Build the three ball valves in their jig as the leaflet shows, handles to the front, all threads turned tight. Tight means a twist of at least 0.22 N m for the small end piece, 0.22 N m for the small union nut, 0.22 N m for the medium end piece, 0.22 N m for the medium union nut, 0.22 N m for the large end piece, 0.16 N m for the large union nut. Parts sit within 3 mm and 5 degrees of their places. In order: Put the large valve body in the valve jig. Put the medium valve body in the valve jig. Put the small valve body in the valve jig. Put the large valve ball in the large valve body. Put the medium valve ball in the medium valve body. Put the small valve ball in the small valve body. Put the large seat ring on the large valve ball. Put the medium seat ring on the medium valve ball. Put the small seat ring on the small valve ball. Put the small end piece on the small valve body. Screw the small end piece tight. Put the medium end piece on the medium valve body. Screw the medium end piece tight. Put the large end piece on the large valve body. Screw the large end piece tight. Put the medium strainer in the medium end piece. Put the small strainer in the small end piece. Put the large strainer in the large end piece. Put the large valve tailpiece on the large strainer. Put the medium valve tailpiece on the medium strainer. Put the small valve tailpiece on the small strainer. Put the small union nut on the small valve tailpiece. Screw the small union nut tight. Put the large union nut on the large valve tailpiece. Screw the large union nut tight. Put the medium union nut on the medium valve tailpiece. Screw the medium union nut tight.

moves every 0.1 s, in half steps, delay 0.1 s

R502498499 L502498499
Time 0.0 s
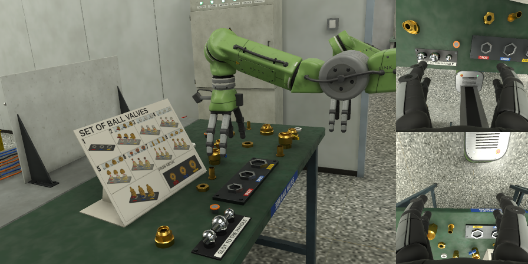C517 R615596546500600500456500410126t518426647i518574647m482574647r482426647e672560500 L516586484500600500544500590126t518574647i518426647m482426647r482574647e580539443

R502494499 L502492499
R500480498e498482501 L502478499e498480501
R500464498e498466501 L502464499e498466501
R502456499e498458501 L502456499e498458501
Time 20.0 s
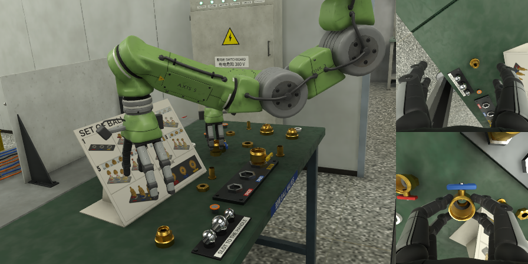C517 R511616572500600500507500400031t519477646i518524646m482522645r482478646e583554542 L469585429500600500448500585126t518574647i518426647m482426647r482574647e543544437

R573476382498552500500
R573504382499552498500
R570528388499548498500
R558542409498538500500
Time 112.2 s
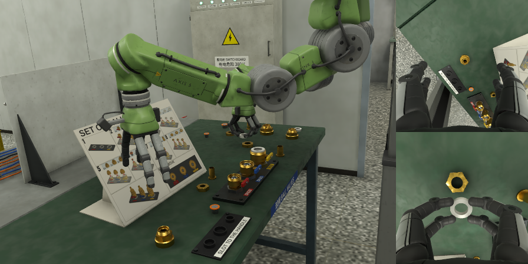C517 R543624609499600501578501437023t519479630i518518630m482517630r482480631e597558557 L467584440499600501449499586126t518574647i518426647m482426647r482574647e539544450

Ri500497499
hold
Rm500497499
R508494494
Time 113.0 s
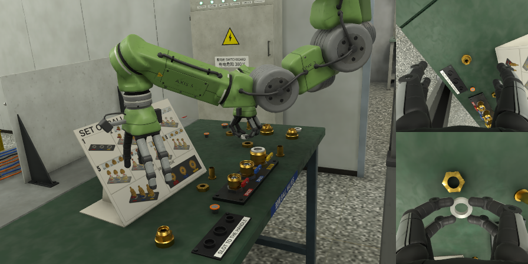C517 R543625609500600500578501437023t519479630i518519630m482517630r482481631e598558555 L467584440500600500449500586126t518574647i518426647m482426647r482574647e540544448

hold
R498478483
R501454457
R498444425
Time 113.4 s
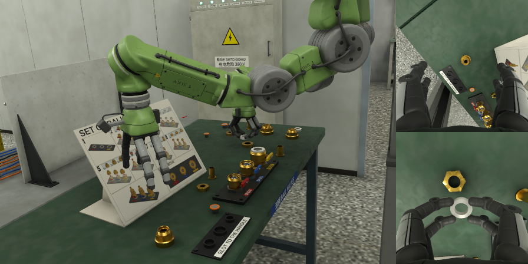C517 R541624608500600500578500437023t519479630i518519630m482517630r482481631e598558555 L466585441500600500449500586126t518574647i518426647m482426647r482574647e540544448

R494444400t500502499i500496498m500496498r500506497
R490452382i500495498m500495498r500507497
R488464375
R487478373
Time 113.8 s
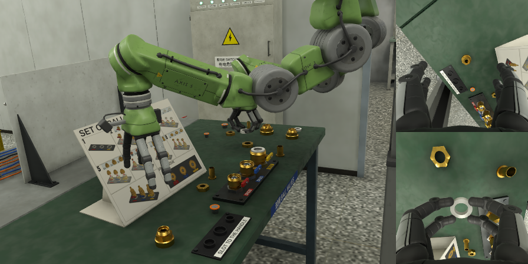C517 R540612589499600501578501437023t519479630i518519630m482517630r482481631e604557546 L467584440500600500449500586126t518574647i518426647m482426647r482574647e540544448

R485488370t499503499
R488502369
R490512369
R491526374t500503498
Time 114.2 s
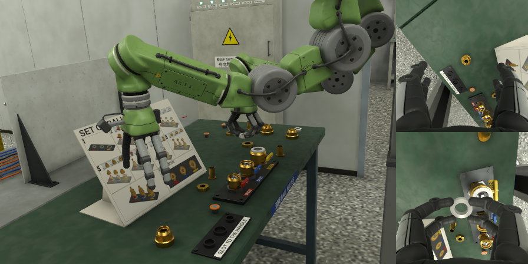C517 R537609562500600501578501437024t518479631i518519631m482517630r482481631e610558540 L466585440500600500449500586126t518574647i518426647m482426647r482574647e540544448

R490536384
R494540410
R496534441
R499522471
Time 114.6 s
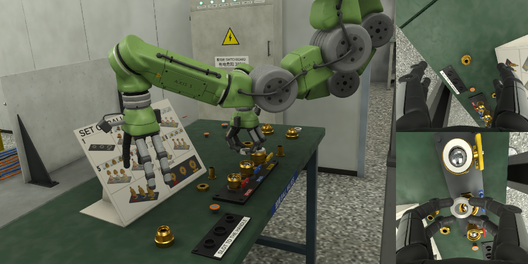C517 R534616538500600501578501437024t518479630i518519631m482517630r482481631e611560538 L466585440500600500449500586126t518574647i518426647m482426647r482574647e540544448

R501508490
Rt500502499i500496498m500496498r500504498
hold
hold
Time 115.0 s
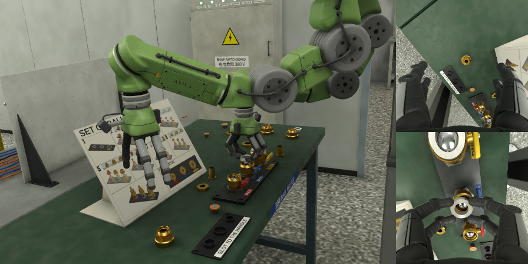C517 R534619534500600500578500437024t518479630i518519631m482517630r482481631e611561538 L466585440500600500449500586126t518574647i518426647m482426647r482574647e540544448

hold
R502498500
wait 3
R504500499
R505502495
R505504495
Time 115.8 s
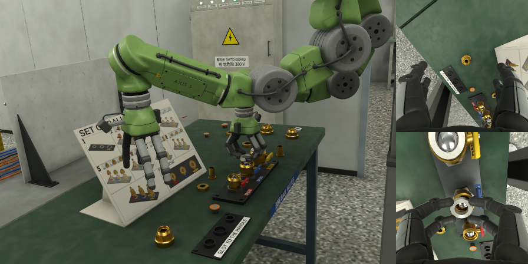C517 R534619534500600500578500437024t518479630i518519631m482517630r482481631e611561538 L466585440500600500449500586126t518574647i518426647m482426647r482574647e540544448

R503506495
R503510497
R502512499
R502514500
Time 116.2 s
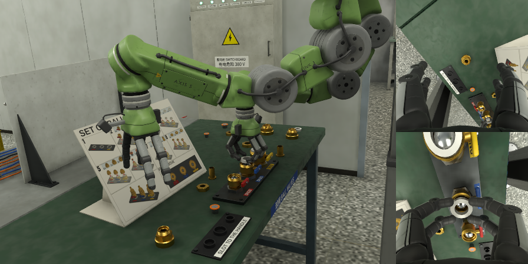C517 R534620533500600500578500437024t518479630i518519631m482517630r482481631e611561538 L466585440500600500449500586126t518574647i518426647m482426647r482574647e540544448

R502514500
hold
hold
hold
